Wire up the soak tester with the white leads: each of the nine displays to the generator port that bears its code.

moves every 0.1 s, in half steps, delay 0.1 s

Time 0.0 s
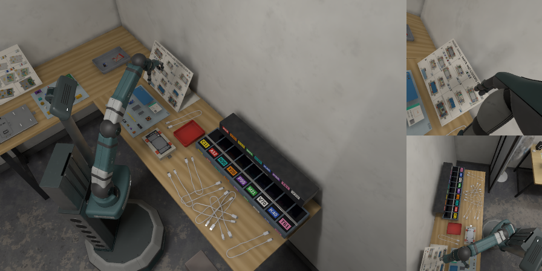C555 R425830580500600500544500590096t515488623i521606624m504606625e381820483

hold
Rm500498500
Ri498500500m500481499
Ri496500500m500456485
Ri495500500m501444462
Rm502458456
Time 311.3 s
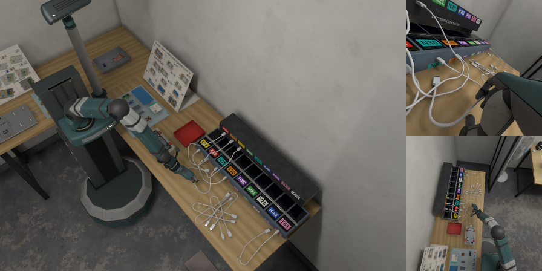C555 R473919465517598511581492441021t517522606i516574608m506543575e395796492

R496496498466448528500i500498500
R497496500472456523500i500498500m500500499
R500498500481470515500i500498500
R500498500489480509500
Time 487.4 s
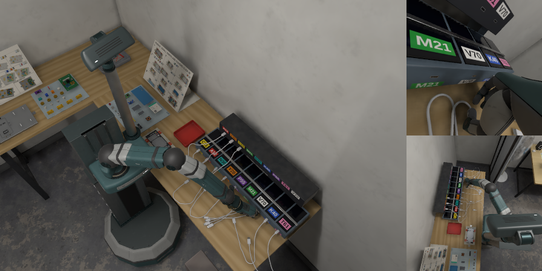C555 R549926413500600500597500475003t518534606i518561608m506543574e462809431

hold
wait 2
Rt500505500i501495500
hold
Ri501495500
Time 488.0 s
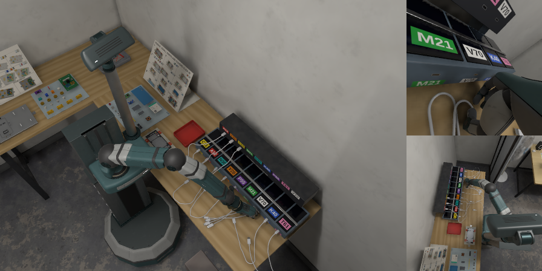C555 R549927413500600500597500475002t518534606i518560608m506543574e462810431

Ri500495500
Ri500495500
Rt500496500i500495500
Ri501495499
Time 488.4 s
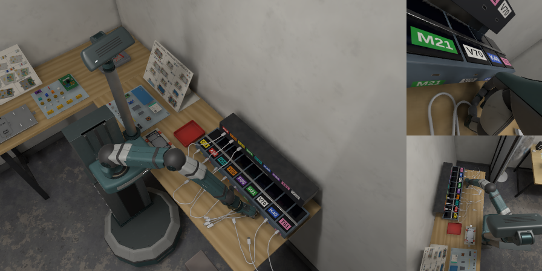C555 R549927413500600500597500475000t518538606i519554608m506543574e462810431

Ri501495499
Rt500502499i500499499
Rt500506498i500498498m500500499
Rt501509496i501495496m500500497
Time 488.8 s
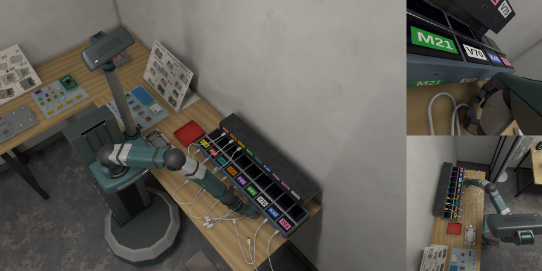C555 R549927413500600500597500475000t518535606i520549607m506543574e462810431

Rt501509496
Rm500500497
Rm500500497
Rm500500497
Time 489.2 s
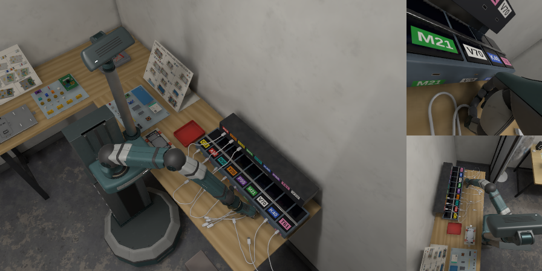C555 R549928413500600500597500475000t518537606i520550607m506543570e462810431

Rm500500497
R500498500m500500497
R500494500m500500497
R497484500497496500500m500500497
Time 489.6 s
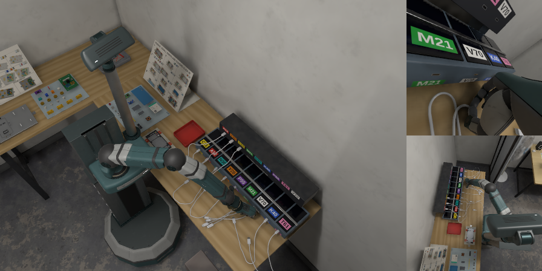C555 R549927413500600500597500475000t518537606i520550607m506543566e462810431

R493472498493490501500
R489460496488484502500m500501498
R485454494484478503500
R483452495478474502500m500501499
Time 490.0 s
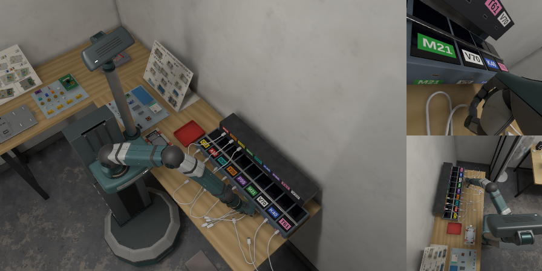C555 R547921412500600494599499483000t518537606i520550607m506544564e460805432

R482454497477470501500m500501499
R479456496474470500500
R481456495474470500500
R483460495477474501500
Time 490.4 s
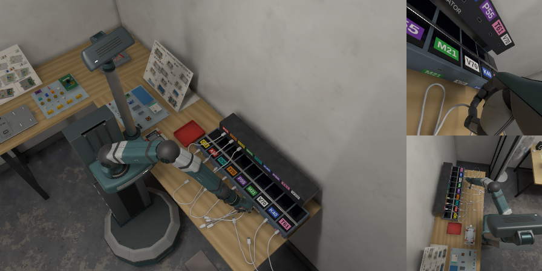C555 R543912411503597477600498504000t518537606i520550607m506545563e457795433

R487468497483480501500
R490480498488486502500
hold
hold
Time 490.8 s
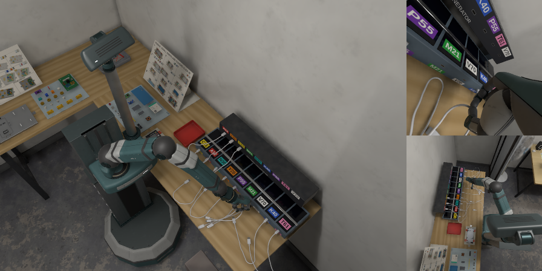C555 R541906410506594466598500518000t518537606i520550607m506545562e453789433

hold
R497490500497498500500
R493478501493492498500
R489460499485486494500
R483446498479482494500
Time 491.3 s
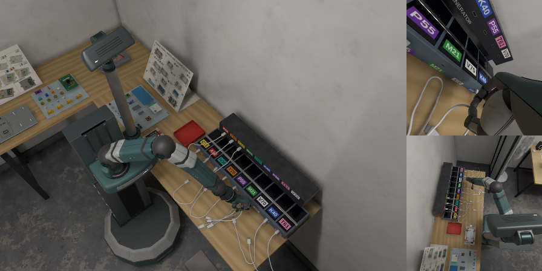C555 R540904410507593464598500520000t518537606i520550607m506545562e452787434

R479436496475478492500
R478432495472478492500
R475432495474480493500
R472434494477484493500
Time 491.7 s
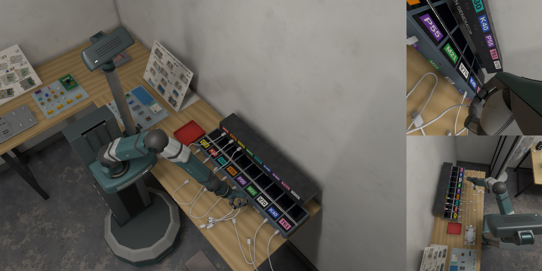C555 R537891409519585451594499534000t518537606i520550607m506545562e445778436

R465436492482488494500
R461440490485492494500
R457444489489496496500
R456446490492498496500
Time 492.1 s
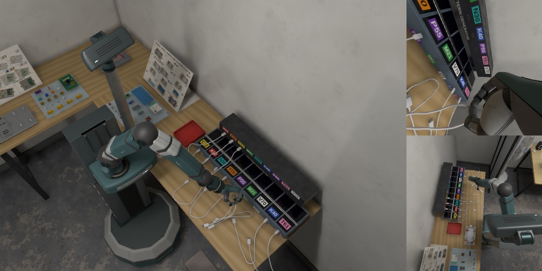C555 R531877407528576442590500543000t518537606i520550607m506545562e436768437

R453450490493500498500
R451456491493500498500
R451464491497502500500
R450468492500504500500
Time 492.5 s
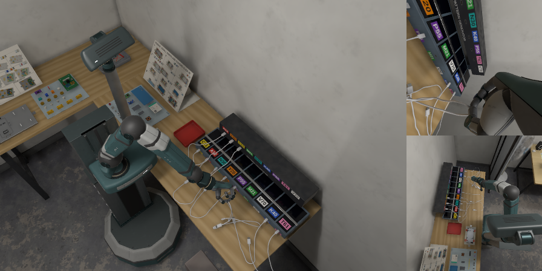C555 R521867406531572438590500544000t518537606i520550607m506545562e425760439

R452472492500504500500i501493496
R455474493500504500500
R467480494
R477486498
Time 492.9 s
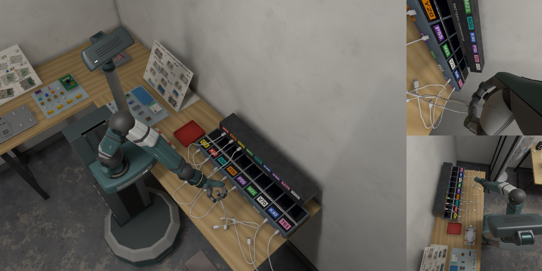C555 R510860405529572437591500542000t519537606i522550608m506545562e413754442

R490494498
hold
hold
R499500498500500500500
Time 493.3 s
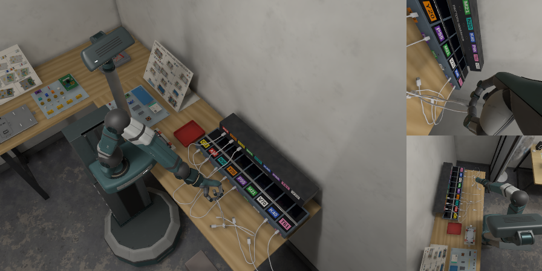C555 R509859404529572437591500541000t519537606i522550608m506545562e412754442

hold
hold
hold
hold
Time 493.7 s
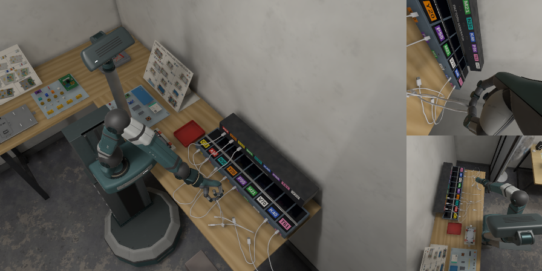C555 R508859404529572437591500541000t519537606i522550608m506545562e412754442

hold
hold
hold
hold
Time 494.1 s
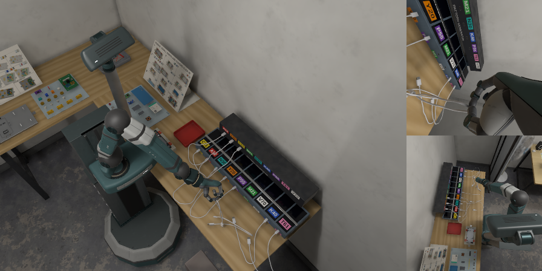C555 R509859404529572437591500541000t519537606i522550608m506545562e412754442

hold
hold
hold
hold
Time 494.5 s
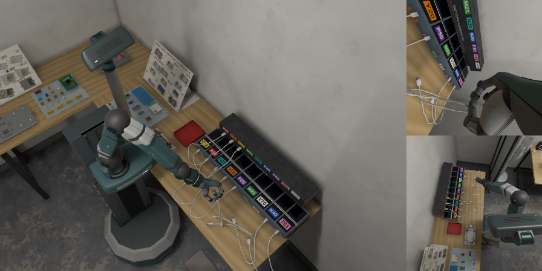C555 R509859404529572437591500541000t519537606i522550608m506545562e412754442

hold
hold
hold
hold
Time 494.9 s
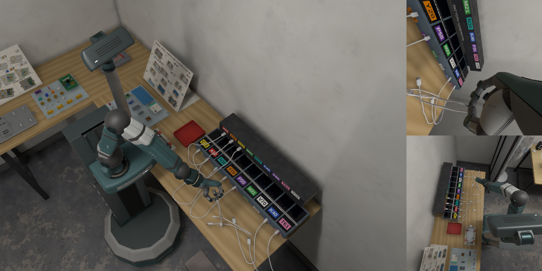C555 R509859404529572437591500541000t519537606i522550608m506545562e412754442

R507500505
R516502513500496500500
R527506524500494500500
R538510534500490500500
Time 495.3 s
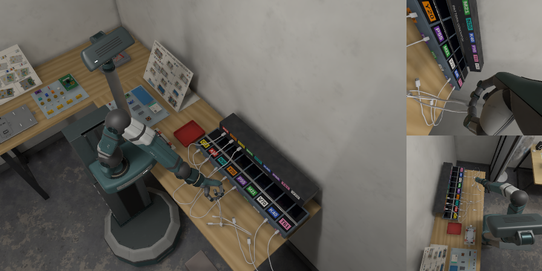C555 R510859405529572437591500542000t519537606i522550608m506545562e413754442

R545510543500490500500
R548510546500488500500
R548508546500488500500
R548510546500490500500
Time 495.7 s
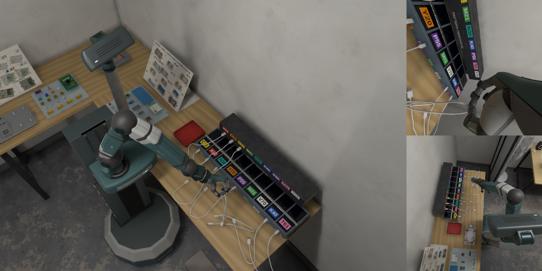C555 R519861413533572439588500548000t519537606i522550608m506545562e419756443

R548510546502490499500
R548510546502490499500
R545510546500490500500
R539508541500490500500
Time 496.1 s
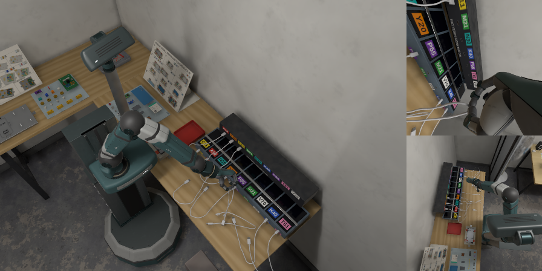C555 R529863422538572442584500554000t519537606i522550608m506545562e425760444

R529504533
R519502523502496499500
R509502514
hold
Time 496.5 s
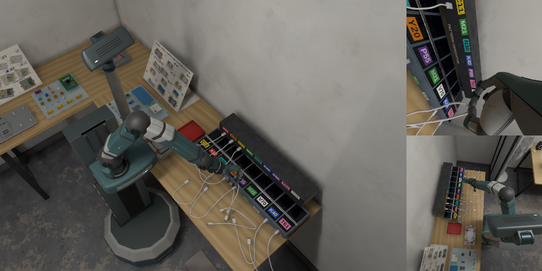C555 R535865428540572444581500558000t519537606i522550608m506545562e430762446

hold
hold
hold
hold
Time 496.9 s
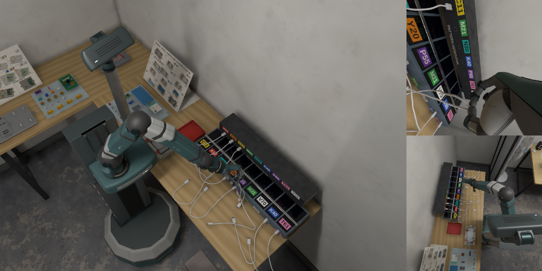C555 R536865429541572444581500559000t519537606i522550608m506545562e430762446

hold
hold
hold
hold
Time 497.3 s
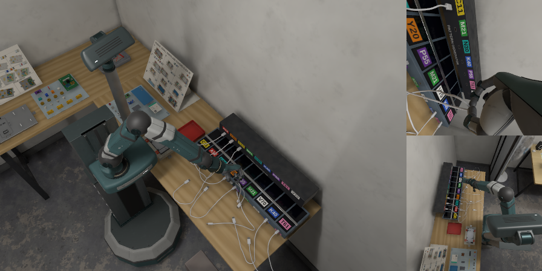C555 R536865429541572444581500559000t519537606i522550608m506545562e430762446

hold
hold
hold
hold
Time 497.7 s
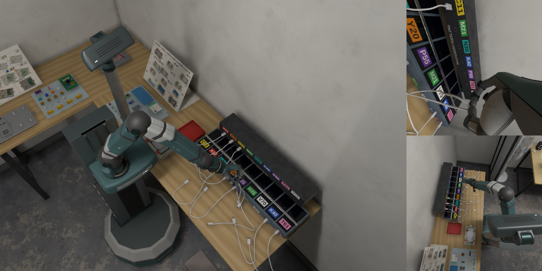C555 R536865429541572444581500559000t519537606i522550608m506545562e430762446

R497496497
R493490495
R487484490499500498500
R482480484499502498500
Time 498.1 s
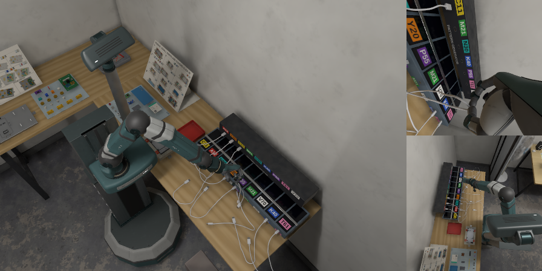C555 R535864429541572444581500558000t519537606i522550608m506545562e429762446

R475482479500504500500
R470488473500506500500
R463496468500506500500
R460502463498508501500
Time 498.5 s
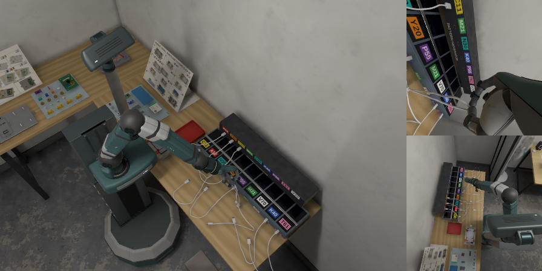C555 R529861424539572442583500556000t519537606i522550608m506545562e425759445

R457504463500508500500
R456506461500510500500
R457508463500510500500
R459512466498508501500
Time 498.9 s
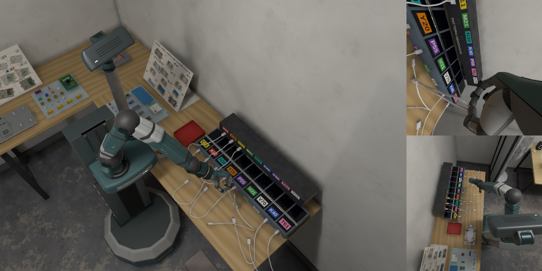C555 R521862417536572440586499551000t519537606i522550608m506545562e420757444

R462516466498508501500
R466520468500508500500
R469524468500508500500
R469526471500508500500
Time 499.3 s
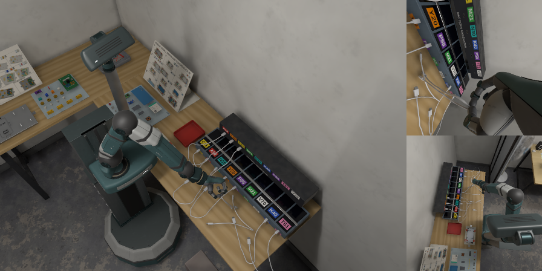C555 R513865411532572438589500546000t519537606i522550608m506545562e418756442

R468526470500508500500
R467524473500508500500t500509496
R468524474498508501500
R471522477498506501500
